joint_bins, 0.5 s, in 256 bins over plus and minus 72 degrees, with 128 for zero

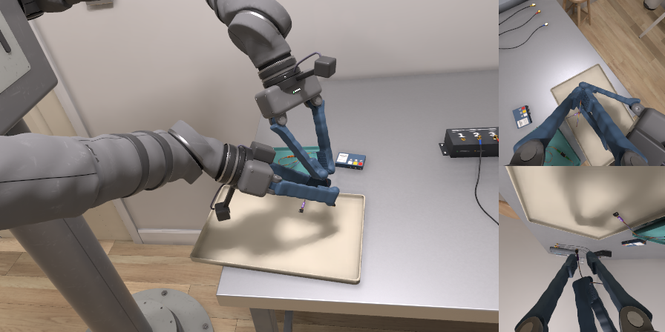R joints 90 30 -122 104 28 -65 109, 674 -92 93, 84 16 -52, -33 91 -25, 20. L joints 91 11 -102 73 -111 58 2, 671 -85 134, 34 -37 -86, -74 -67 0, 0. Camera 663 -581 548, -18 77 -61, 98 10 -15

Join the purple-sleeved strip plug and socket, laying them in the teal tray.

111 115 143 120 143 76 162 41 131 124 124 133 112 134 164 0
